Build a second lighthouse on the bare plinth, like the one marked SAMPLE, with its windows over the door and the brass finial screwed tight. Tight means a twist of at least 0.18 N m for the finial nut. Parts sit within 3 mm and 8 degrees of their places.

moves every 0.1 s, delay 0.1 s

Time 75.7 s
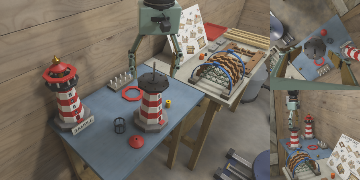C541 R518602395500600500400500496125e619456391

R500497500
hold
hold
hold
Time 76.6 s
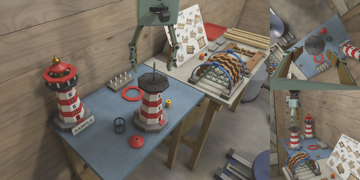C541 R516598400500600501400500492104e619456393

R481517549505491502460
R478520547506490502460
R474525544506490502460
R472530538506490502467
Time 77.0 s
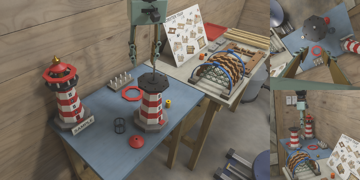C541 R509604420499600507402501479055e613465401

R470532535506490503500
R468536530507490504500
R467538526507490504500
R467539523506490505500
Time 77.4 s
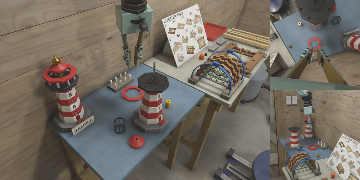C541 R497617435497599513406501465022e604480407

R466540521506490505500
R468538519505491505500
R471537515505492505500
R477533513504493505500
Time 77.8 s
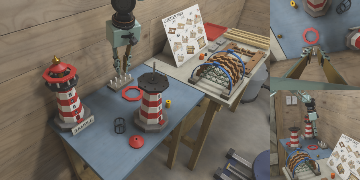C541 R484632444492598518412501453022e595498411

R482529510503495504500
R489523506503497503500
R494518503
R498510500
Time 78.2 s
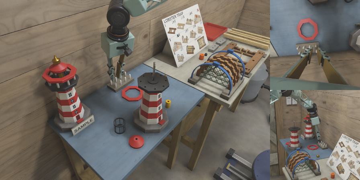C541 R476644448488597521415501447022e591510412

hold
hold
hold
R500508500
